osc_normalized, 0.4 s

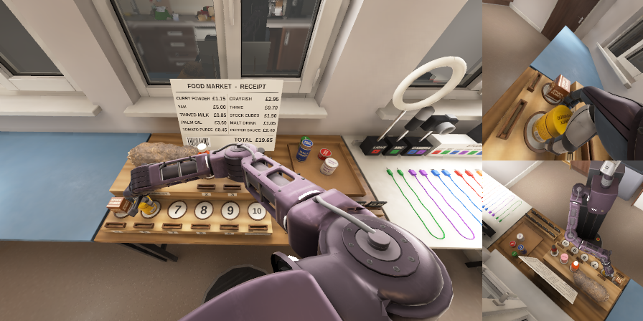R 505 157 97, 2 -1 -100, 69 72 0, 56, tips 13 4 105, 20 73 105, 6 73 105, -8 34 55, -18 32 50. Base. Head -28 51. Camera 119 -37 636, 56 -30 -77, -47 -88 0

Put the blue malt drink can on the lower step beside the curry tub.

[-0.060, -0.171, 0.399, 0.000, 0.000, 0.000, -0.58, -0.001, -0.038, 0.000, 0.000, 0.044, 0.000, 0.000, 0.044, 0.000, 0.000, -0.007, 0.002, 0.000, 0.000, 0.000, 0.000, 0.000, 0.000, 0.000, 0.000]
